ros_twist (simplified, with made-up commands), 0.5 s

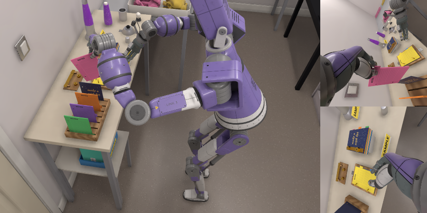R 539 -227 975, 57 69 -43, 14 -61 -78, 22, tips 15 29 124, 21 65 125, 4 66 125, -12 66 122. L 597 29 1194, 51 -2 -86, -21 97 -15, 0, tips 14 -39 124, 25 -53 125, 5 -53 125, -10 -43 55. Base. Camera 162 955 2012, 9 -64 -77, -99 -15 2

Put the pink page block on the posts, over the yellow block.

right_twist: {linear: {x: -0.054, y: 0.044, z: 0.078}, angular: {x: -0.44, y: -0.53, z: 0.03}}
right_gripper: {position: 0.022}
right_thumb: {thumb_x: 0.000, thumb_y: 0.000, thumb_z: 0.000}
right_index: {index_x: 0.000, index_y: 0.000, index_z: 0.000}
right_middle: {middle_x: 0.000, middle_y: 0.000, middle_z: 0.000}
right_ring: {ring_x: 0.000, ring_y: 0.000, ring_z: 0.000}
left_twist: {linear: {x: 0.018, y: -0.144, z: -0.046}, angular: {x: -0.10, y: 0.52, z: 0.43}}
left_gripper: {position: 0.000}
left_thumb: {thumb_x: 0.001, thumb_y: -0.002, thumb_z: 0.000}
left_index: {index_x: 0.000, index_y: 0.000, index_z: 0.000}
left_middle: {middle_x: 0.000, middle_y: 0.000, middle_z: 0.000}
left_ring: {ring_x: 0.000, ring_y: 0.000, ring_z: 0.000}
cmd_vel: {linear: {x: 0.000, y: 0.000}, angular: {z: 0.000}}
